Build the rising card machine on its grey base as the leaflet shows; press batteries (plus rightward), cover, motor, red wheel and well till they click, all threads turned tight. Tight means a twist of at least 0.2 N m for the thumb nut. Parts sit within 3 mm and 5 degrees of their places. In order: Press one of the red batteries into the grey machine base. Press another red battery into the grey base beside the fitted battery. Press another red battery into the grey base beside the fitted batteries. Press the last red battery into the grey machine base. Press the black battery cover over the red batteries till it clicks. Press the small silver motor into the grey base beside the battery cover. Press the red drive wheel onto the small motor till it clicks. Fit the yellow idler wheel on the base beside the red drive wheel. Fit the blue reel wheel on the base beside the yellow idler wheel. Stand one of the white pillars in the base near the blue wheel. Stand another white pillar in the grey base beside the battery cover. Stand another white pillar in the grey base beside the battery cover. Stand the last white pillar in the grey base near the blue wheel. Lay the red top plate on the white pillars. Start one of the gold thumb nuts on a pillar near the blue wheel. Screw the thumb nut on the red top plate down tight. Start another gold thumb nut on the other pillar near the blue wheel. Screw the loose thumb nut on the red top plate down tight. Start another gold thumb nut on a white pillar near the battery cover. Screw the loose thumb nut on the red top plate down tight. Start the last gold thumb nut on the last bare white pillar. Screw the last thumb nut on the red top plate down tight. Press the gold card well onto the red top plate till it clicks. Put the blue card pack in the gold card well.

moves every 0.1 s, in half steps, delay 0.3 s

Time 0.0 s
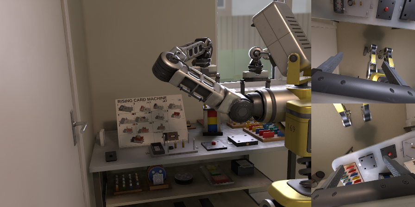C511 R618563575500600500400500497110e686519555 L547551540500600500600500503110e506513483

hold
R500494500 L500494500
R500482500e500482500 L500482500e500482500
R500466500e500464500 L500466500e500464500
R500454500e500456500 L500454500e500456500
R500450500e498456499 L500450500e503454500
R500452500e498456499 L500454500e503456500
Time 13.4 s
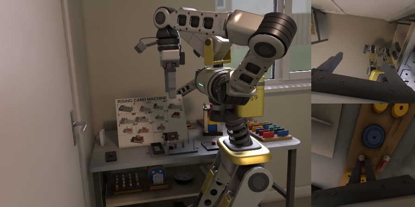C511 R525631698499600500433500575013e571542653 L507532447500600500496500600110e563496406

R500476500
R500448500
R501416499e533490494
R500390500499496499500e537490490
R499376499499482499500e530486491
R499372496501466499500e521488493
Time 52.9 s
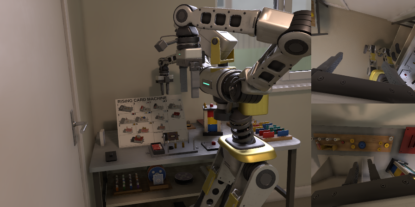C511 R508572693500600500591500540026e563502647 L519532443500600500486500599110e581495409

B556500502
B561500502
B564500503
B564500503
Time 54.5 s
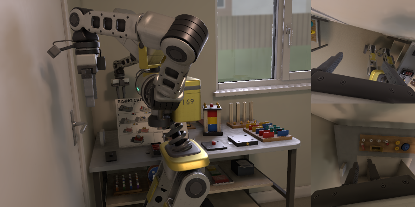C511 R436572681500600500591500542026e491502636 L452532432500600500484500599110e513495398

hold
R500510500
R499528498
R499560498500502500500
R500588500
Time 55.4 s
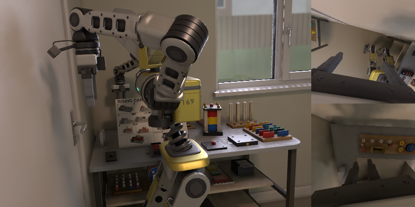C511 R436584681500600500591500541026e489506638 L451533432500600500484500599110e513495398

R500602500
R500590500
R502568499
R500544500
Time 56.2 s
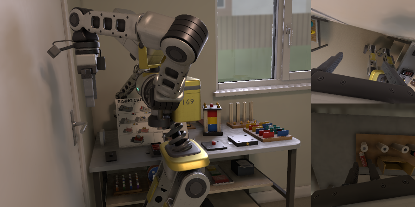C511 R436624680500600500591500541026e478524643 L451532432500600500484500599110e513495398

hold
R500512500500494500500
R500524500500488500500
R500528500
R498524501
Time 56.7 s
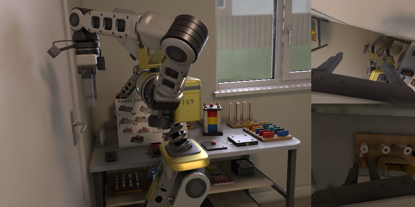C511 R436625680500600500591500541026e478525643 L451532432500600500484500599110e513495398

R500514500
hold
hold
R500500500500500500474
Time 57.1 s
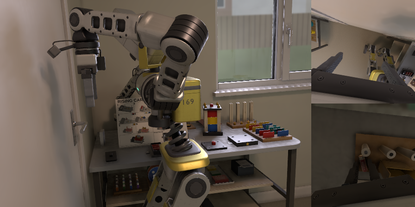C511 R436631681500600500589500545026e476528644 L451532432500600500484500599110e513495398

hold
hold
hold
hold
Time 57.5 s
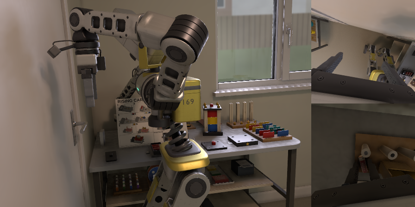C511 R436631681500600500589500545017e476529644 L451532432500600500484500599110e513495398

hold
R500478500
R500452500
R500422500
R500402500e540450493
R500388500
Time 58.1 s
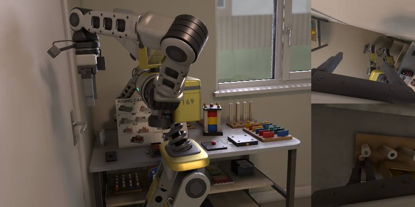C511 R436630680500600500589500545013e476527644 L451532432500600500484500599110e513495398

R500384500
R500382500
R499384498
R500390500
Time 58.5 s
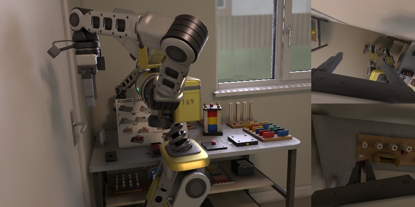C511 R436609681500600500589500545013e484516642 L451532432500600500484500599110e513495398

R500400500
R500426500
R500452500
R500478500
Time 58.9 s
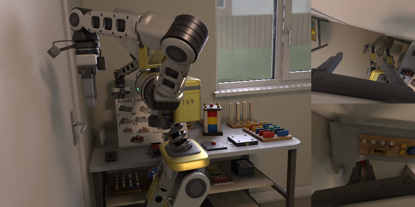C511 R436583680500600500589500545013e490506638 L451533432500600500484500599110e513495398

hold
hold
hold
hold
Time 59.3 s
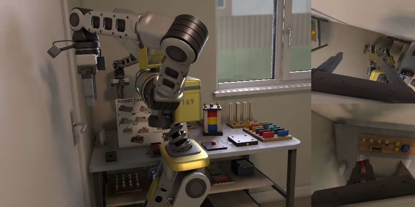C511 R436572680500600500589500545013e491502636 L451532432500600500484500599110e513495398

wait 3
B497500500
R501500502 B489500499
B478500499
B467500499
B457500498
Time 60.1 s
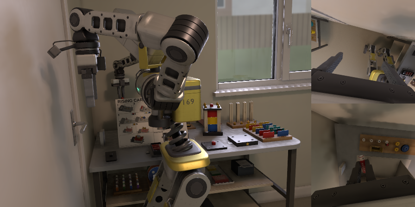C511 R437572681500600500589500545013e491502636 L452533432500600500484500599110e513495398

B449500497
B442500497
B438500497
B436500497
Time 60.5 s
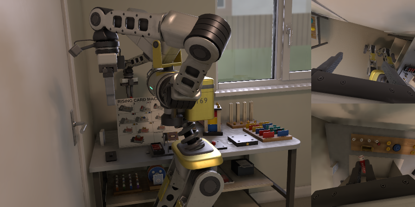C511 R453572684500600500589500545013e505502638 L467533435500600500484500599110e526495401

B435500497
B437501497
B441501497
R499500498 B447500497
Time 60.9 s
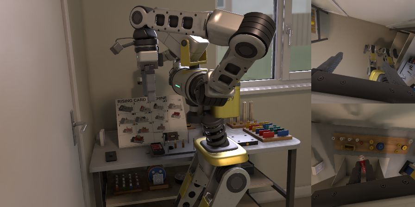C511 R483572689500600500590500544013e533502643 L494532440500600500485500599110e551495405

B454500498
B463500498
B473500499
B484500499
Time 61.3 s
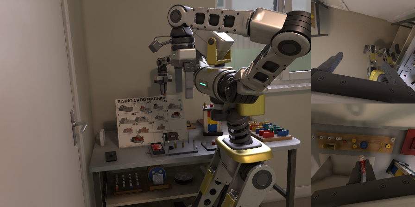C511 R509572693500600500590500543013e560502647 L519532444500600500486500599110e577495408

hold
hold
R495482497504486505500 B500500500
R490462487509468511500
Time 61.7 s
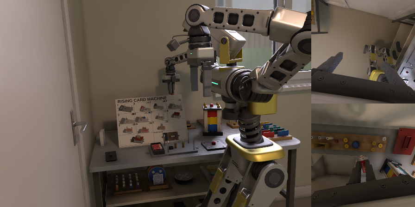C511 R520572694500600500590500543013e573502648 L529532445500600500486500599110e589495410

R472450461511448517500
R448452434512430519500
R432470413508420514500
R429488403505418509500
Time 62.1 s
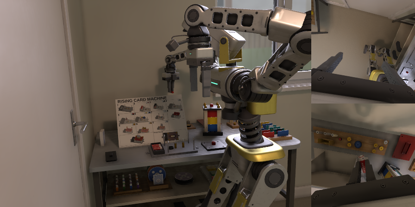C511 R518566692494600504582503557013e577500647 L528532445500600500486500599110e589495410

R433498398503416508500
R436500395505416506500
R442500393506416508500
R450502391506416508500
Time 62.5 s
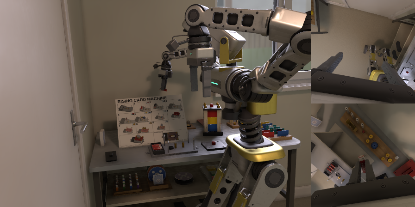C511 R504561673482598502534504594013e581500646 L528532445500600500486500599110e589495410

R460500391506416508500
R469500389507416509500
R478500385507416512500
R487500383506416511500
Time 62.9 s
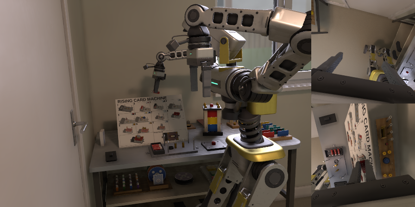C511 R492561649478597494470499595013e577504649 L528532445500600500486500599110e589495410

R496500384508418507500e451548518
R502500386508422504500
R507500411506438501500
R507502438504458499500
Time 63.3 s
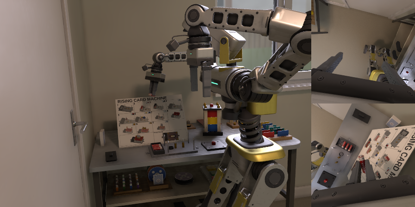C511 R488561624477596486419489557013e571511653 L528532445500600500486500599110e589495410

R507502451504466499500
R507502454504468499500e413618492
R506506452506468498500e403618477
R509530440512450496500e410580466
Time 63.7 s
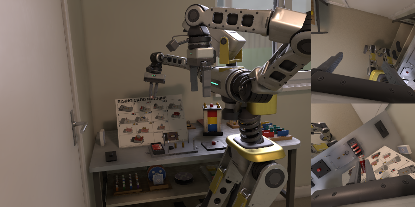C511 R489561606483597482402486518013e558523656 L528532445500600500486500599110e589495410

R515560425518428494500e420544463
R514586433519420492500e441522470
R510602454518418494500e462524474
R508610471515416496500e480534480
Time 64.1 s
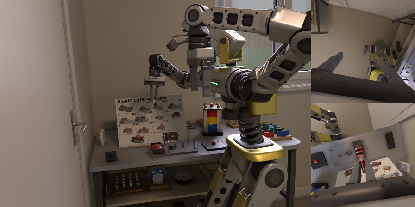C511 R491566593492598484402489482013e539545651 L528532445500600500487500599110e589495410

R507612479510416497500
R503614485506416501500
R501614489501414504500
R502610496501418504500
